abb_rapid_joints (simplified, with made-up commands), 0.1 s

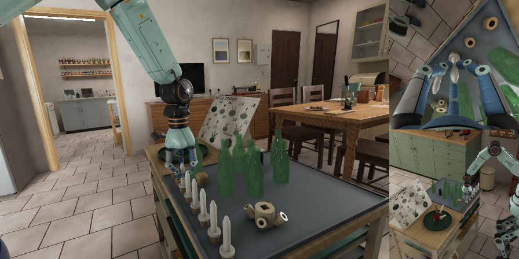R joints -5 33 106 -1 32 7, 455 46 76, -1 0 -100, 100 -1 -1, 8, tips 0 -11 146, 11 6 146, -10 5 146. Torso joints 231. Base. Camera 166 -415 344, 59 78 -23, 79 -61 -6
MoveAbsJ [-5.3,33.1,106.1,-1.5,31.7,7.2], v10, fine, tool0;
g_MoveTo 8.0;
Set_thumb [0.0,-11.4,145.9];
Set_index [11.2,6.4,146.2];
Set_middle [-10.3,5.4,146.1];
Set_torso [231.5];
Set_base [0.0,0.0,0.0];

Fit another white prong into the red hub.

MoveAbsJ [-5.8,30.9,105.6,-2.6,35.3,8.6], v150, fine, tool0;
g_MoveTo 0.0;
Set_thumb [0.0,2.6,137.9];
Set_index [-7.8,-4.7,133.2];
Set_middle [8.7,-4.6,133.1];
